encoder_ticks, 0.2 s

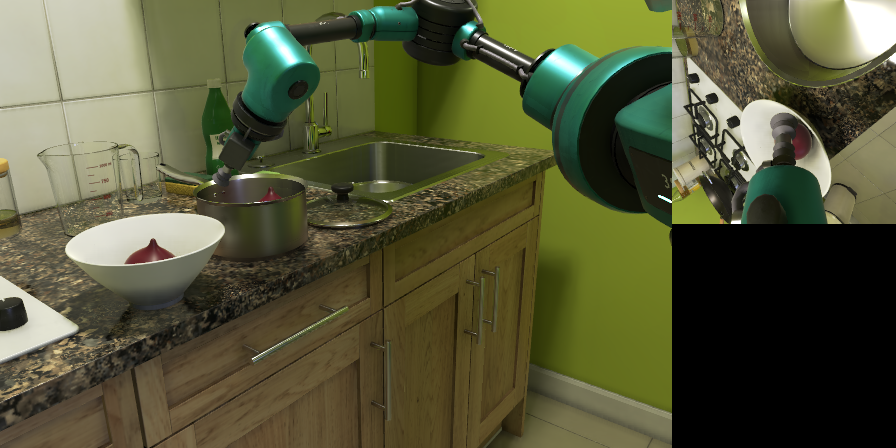R joints -27 133 54 88 -101 70 138, 560 -294 133, 53 -33 -78, -82 4 -57, 40. Torso joints 407. Camera 445 479 323, -5 -95 -32, -100 6 -3
1738,3561,2663,3049,894,2850,3618,40,407

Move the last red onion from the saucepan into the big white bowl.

1771,3501,2642,3075,888,2914,3654,40,407
